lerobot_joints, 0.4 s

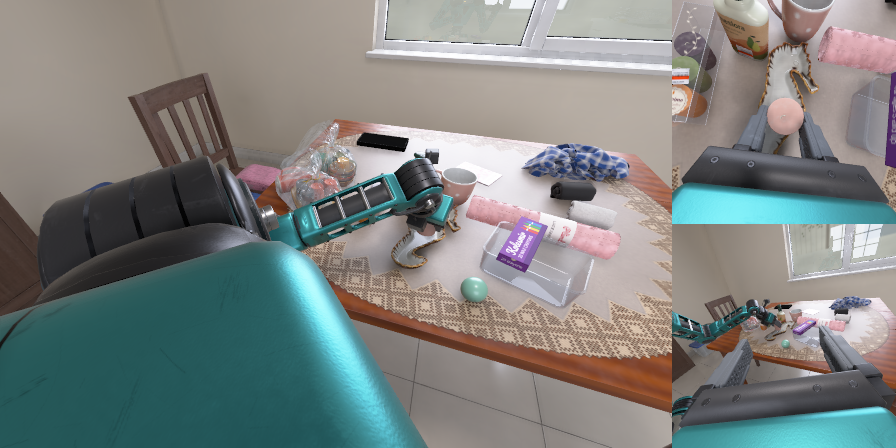R joints 9 23 4 138 -92 68 -28, 366 -85 292, 35 93 -7, 94 -35 2, 94. L joints 7 46 -1 110 -159 82 44, 483 447 73, 55 33 -77, 51 -86 0, 44. Torso joints 135. Camera 78 77 471, 34 70 -63, 90 -44 0
{"right_j1.pos": 9.3, "right_j2.pos": 23.5, "right_j3.pos": 3.8, "right_j4.pos": 137.9, "right_j5.pos": -92.0, "right_j6.pos": 67.9, "right_j7.pos": -28.3, "right_grip.pos": 100, "left_j1.pos": 7.1, "left_j2.pos": 45.8, "left_j3.pos": -1.2, "left_j4.pos": 110.5, "left_j5.pos": -158.8, "left_j6.pos": 81.8, "left_j7.pos": 44.3, "left_grip.pos": 47, "t1.pos": 135.1}

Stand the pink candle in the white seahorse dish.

{"right_j1.pos": 9.3, "right_j2.pos": 23.5, "right_j3.pos": 3.8, "right_j4.pos": 137.9, "right_j5.pos": -92.0, "right_j6.pos": 67.9, "right_j7.pos": -28.4, "right_grip.pos": 100, "left_j1.pos": 9.8, "left_j2.pos": 44.6, "left_j3.pos": -3.4, "left_j4.pos": 102.1, "left_j5.pos": -159.6, "left_j6.pos": 75.7, "left_j7.pos": 42.0, "left_grip.pos": 42, "t1.pos": 135.2}
